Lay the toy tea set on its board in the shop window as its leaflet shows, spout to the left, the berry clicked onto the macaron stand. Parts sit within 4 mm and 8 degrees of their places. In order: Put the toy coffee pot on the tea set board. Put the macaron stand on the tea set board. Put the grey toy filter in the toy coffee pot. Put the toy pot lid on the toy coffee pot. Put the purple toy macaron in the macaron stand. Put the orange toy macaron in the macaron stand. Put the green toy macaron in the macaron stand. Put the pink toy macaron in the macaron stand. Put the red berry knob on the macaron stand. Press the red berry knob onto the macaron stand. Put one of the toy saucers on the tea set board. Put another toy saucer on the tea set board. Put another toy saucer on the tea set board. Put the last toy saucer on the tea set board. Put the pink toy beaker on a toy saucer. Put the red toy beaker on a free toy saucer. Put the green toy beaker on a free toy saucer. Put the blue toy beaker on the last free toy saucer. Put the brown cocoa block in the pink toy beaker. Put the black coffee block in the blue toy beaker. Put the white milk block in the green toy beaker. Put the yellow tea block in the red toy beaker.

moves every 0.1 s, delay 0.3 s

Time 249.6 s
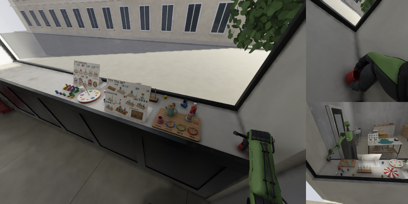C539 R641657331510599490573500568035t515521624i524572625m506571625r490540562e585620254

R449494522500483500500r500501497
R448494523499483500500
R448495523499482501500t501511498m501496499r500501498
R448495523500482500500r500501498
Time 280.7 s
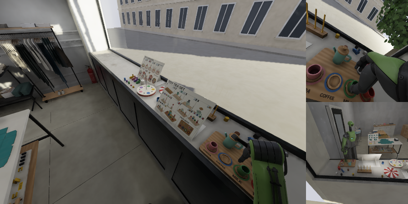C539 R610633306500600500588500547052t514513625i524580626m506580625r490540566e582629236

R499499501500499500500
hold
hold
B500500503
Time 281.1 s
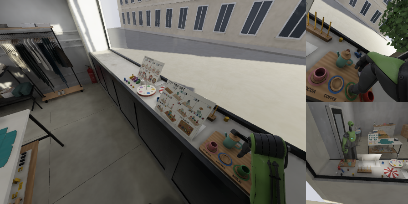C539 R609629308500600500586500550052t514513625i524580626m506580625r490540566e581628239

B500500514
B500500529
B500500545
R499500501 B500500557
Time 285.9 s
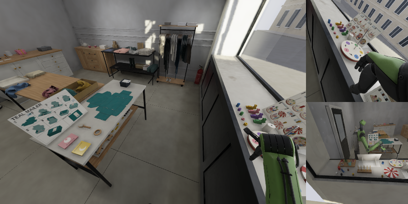C539 R631635304500600500598500518052t514513625i524580626m506580625r490540566e592622236

R538515478500518499500
R533515475500519499500
R528514474500519499500
R525514474500518499500
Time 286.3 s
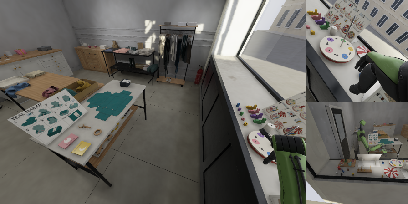C539 R648641299499600500600501495052t514513625i524580626m506580625r490540566e597618235

R523514474500517499500
R522513475500516500500
R518510480500513500500
R513506486500509500500
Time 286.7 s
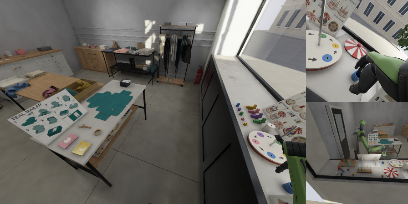C539 R662648287500600500594500466052t514513625i524580626m506580625r490540566e601614232

R506504492500505500500
R502501496
hold
hold
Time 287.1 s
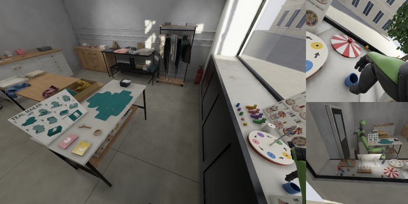C539 R668651281500600500587500451052t514513625i524580626m506580625r490540566e603612232

R499500500500500500500
hold
R500502500
R499511499500498500500
R499519498500497500500
R499521499500496500500
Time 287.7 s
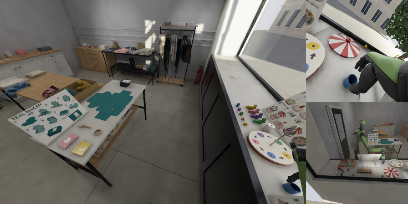C539 R669652280500600500586500450052t514513625i524580626m506580625r490540566e603612232

R500517500500496500500
R499510500
R499504500500499499500
hold
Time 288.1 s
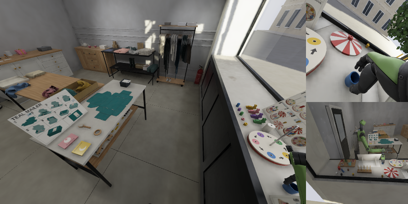C539 R668658279500600500588500453052t514513625i524580626m506580625r490540566e602614231

hold
R501500500500500500500
hold
hold
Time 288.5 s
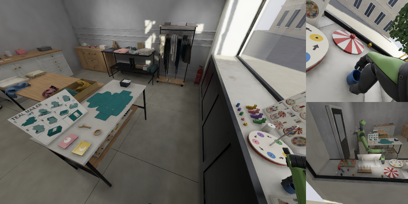C539 R668661279500600500589500455052t514513625i524580626m506580625r490540566e601615230

Rt501505500i500495500m500496500
Rm500495500
Rt500505500i500494500m500495500
Rt500505500i500494500m500495500
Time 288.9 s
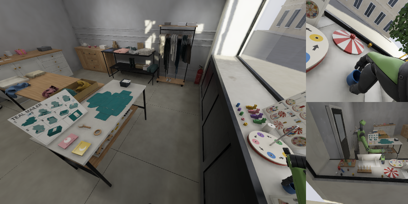C539 R668661279500600500589500455052t514513625i524580626m506580625r490540566e601615230

Ri500493500m500495500
Rt500504500i500493500m500495500
Rt500499500i499498500m500495500
Rt500504499i499497499m500499499
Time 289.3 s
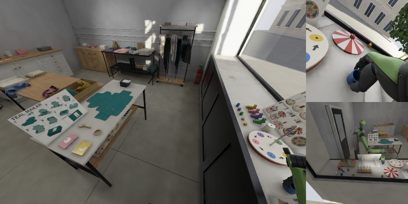C539 R668661279500600500589500455038t515520625i524572626m506573625r490540566e601615230

Rt501510499i499496499m500498499r500500499
Rt501516497i499494498m500496498r500500497
R499498501i499493498
R498492503t501515497i499491498m500493498r500500497
